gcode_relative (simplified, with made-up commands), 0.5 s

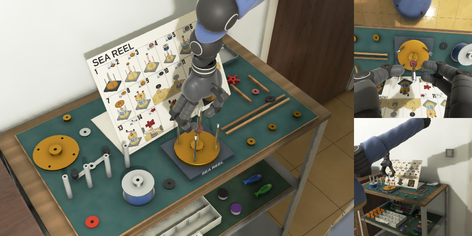R 618 -49 147, 1 0 -100, 15 99 1, 38, tips 0 -31 158, 15 30 160, -15 29 160. Base. Camera 54 594 1039, 49 -49 -72, -70 -72 1

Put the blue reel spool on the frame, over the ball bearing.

G91 G1 X-10.7 Y17.1 Z50.4 A0.0 B0.0 C0.0 S36.7
